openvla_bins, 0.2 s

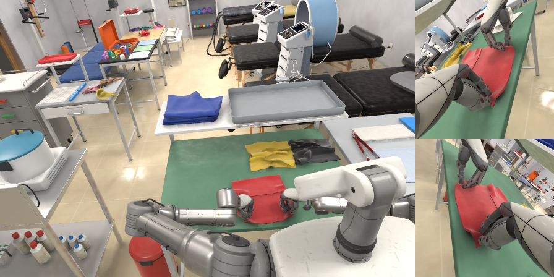R 369 331 1231, 10 81 57, -74 -32 59, 4, tips 17 39 135, 25 60 135, 7 59 135, -11 54 131. L 177 356 1230, 10 81 57, -65 49 -58, 2, tips 17 -40 135, 25 -58 136, 7 -59 135, -11 -58 131. Base. Camera 1028, -10 -81 -57

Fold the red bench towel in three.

127 127 129 128 128 128 0 128 129 128 128 126 128 128 126 128 128 128 128 129 127 128 128 128 128 0 128 125 128 128 131 128 128 130 128 128 131 128 128 128 128
